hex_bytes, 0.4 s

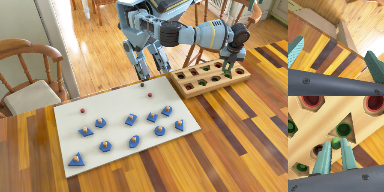R 423 770 880, -1 100 0, 99 1 -17, 17. L 630 607 1238, 0 100 0, 73 0 69, 110. Base. Camera 853, 0 74 67, 100 0 0

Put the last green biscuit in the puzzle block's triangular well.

85B8B68937F18037BFDC4800800800800800800000800800800
